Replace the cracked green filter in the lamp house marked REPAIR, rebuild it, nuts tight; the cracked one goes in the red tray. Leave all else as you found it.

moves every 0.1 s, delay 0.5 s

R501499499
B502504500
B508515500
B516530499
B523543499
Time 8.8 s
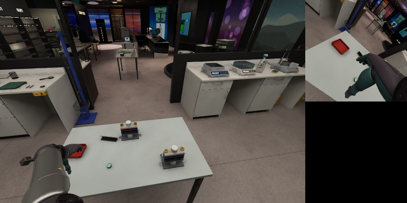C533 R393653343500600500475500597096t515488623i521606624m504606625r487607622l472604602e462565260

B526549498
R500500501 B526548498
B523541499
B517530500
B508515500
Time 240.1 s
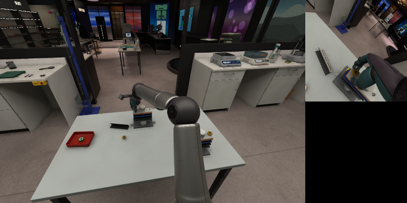C533 R467630424501600499445501583027t514526624i524568625m506568625r490540564l479540558e530562329

R499500498500554500500t502515495i499491497m500493497
R499499498500560500500t503517495i499490497m500492497r500500497l501501498e438480472
R500498499500562500500t504520493i498489496m499490496l501500498
R500498499501564500500t505521492i498488496r500500497l500500498
R499498499501562500500r500500497l500500498
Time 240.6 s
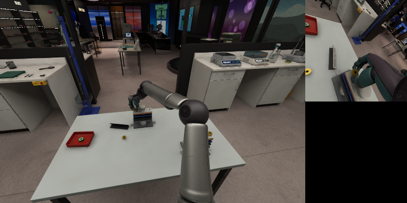C533 R467629424500600500431500572020t515530624i524565625m506565625r490540566l478539559e533565331

R499498499502552499500l500500498
R499498499501538499500r500501497l500501498
R500498499501521499500
Rr500501498l500501498
R500498500500503500500
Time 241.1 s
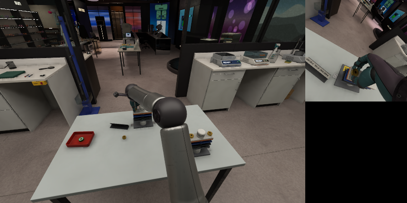C533 R467629424499600499518501598017t515532623i524564625m506564624r490540561l479540555e504558320

Rt503520493r500501499l500501498
Rt503514496i498491498m501493498r500501499
Rt503516495i498490497m501492497
R500498499500497500500t502511497i498493498m500495498
R501498499500489500500t500503499i500498499m499498499
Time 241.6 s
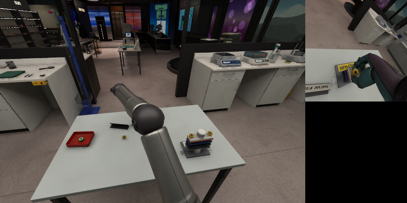C533 R467629424500600500557500582017t515532623i524564625m505564624r490540558l478541553e495564322

R501498499500477500500t500499500i500502500m499501500r500500501l500500501
R502499499500460500500t500497500i501504500m500504500
R502499499500446500500
R503500499500439501500i500502500
R502499499500437501500t500498500r500499501l500499501e568498517
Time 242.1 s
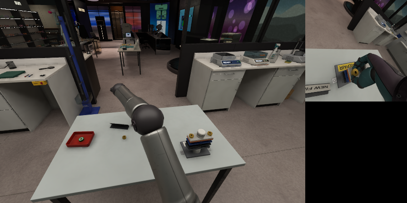C533 R467629424500600500555500584019t514531624i524564625m506564625r490541556l478542551e496563322

R502499499500437501500t500497500i499501500r500499504
R502498500501439501500t501503501i499496501m501496501r500499509l501497508
R503497501501449502500t501503501
R503497501501463502500m501496500r500500505l501499506
R502498500500486501500t500503499i500498499m500498499
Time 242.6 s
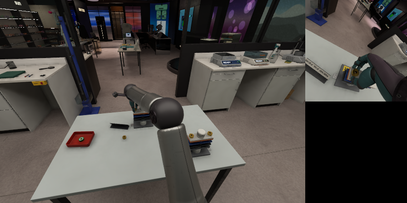C533 R467630424501600499484501599025t514528624i524568625m506568625r490541558l478542552e515556322

R501499499500509501500t501513495i499494497m499494497r500501498l500501498
R500500498500532500500t501522492i498489496m499491496r500500497l501500497
R499500497500548500500t502524491i498488496m499490496l501500497
R499499498500557500500i498488496r500500497l501501497e441476470
R500498499500560500500m500490496r500500497l501500498
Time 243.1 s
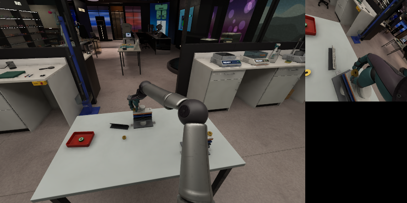C533 R467629424500600500426500567022t516528625i524565626m507565625r490540566l479539560e534566332

R500498500501562500500l500500498
R500498500501563500500r500500497l500500498
R500498499501555499500
R500498499501542499500t504519494i499490497m500491497l500500498
R500498499501519499500t502508498i499496499m500496499r500500501l501500500
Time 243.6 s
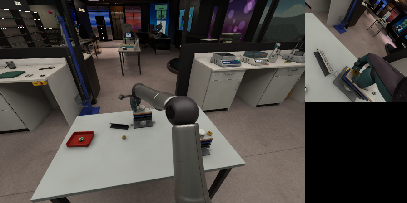C533 R467630424500600499481501598017t513532623i523564625m505564624r490540562l479540555e516556322

R501498499500496499500t500499500i500501500m500501500l500500501
R502498499500471500500t500497500i500503500m500503500
R502499499500453500500t500497500i500504500m500503500
R502499499500443500500e557484504
R502500499500439500500t500498500i500501500
